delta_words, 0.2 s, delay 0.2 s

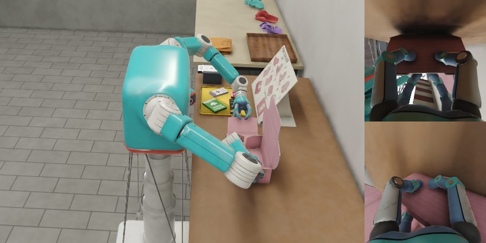R 344 1139 1275, 57 82 2, -60 40 69, 12, tips 0 -14 119, 15 0 119, 0 11 117, -10 0 119. L 317 1092 1625, 0 40 -92, 71 65 28, 35, tips 0 32 121, 31 0 120, 0 -17 117, -17 0 117. Base. Camera 1174, 1 56 83, 100 -2 0

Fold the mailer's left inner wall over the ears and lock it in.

R down 4 near 1 cw 1 tipright 1 close 12t500520486i470500476m500474478r531500472 L up 39 near 21 tipaway 5 open 31t500508502i517500505m500478506r478500506 B500500500
